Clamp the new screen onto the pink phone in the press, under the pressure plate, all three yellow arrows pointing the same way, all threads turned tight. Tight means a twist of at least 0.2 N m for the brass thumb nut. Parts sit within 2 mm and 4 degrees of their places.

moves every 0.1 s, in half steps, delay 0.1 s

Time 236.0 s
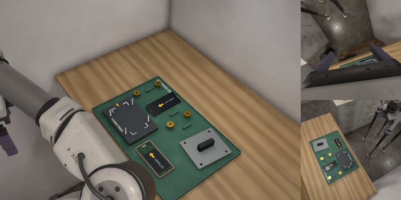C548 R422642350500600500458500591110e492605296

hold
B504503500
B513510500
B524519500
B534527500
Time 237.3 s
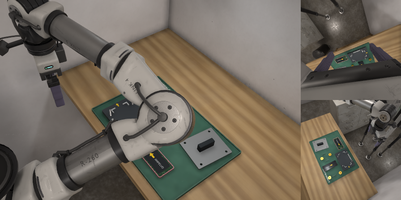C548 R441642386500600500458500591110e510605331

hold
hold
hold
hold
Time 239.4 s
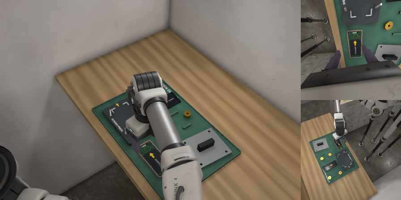C548 R501690376499600499574501567066e516628287

R517544500
R506522500500502497500
R500508500
hold
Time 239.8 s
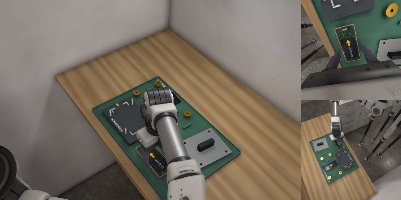C548 R507700375500600500581500559066e517632285

hold
R496510502
R490520502501498501500
R490526502
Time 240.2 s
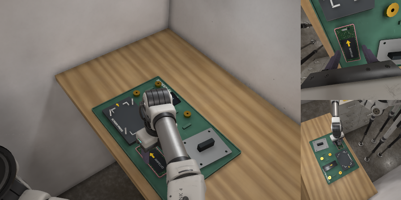C548 R506701375501600500581500559066e517633286

R496524502
R499516501
R500510500
hold
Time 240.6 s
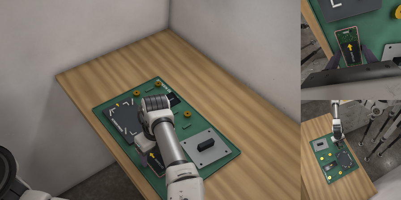C548 R505706375500600501580500560066e517635286

hold
R500500500500500500483
hold
hold
hold
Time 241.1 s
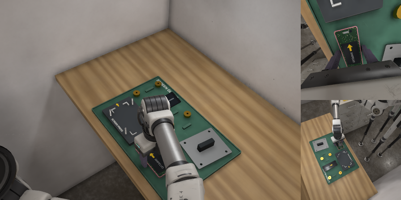C548 R505706375500600501580500560058e517636286

hold
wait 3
R500492500
R499480504
R489460520
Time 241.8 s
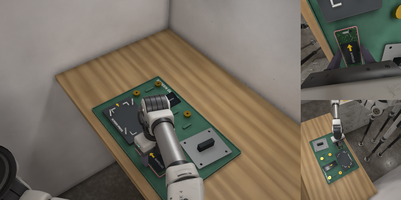C548 R505705375500600501580500560057e517635286

R478444540
R465444566
R452454585
R447474596
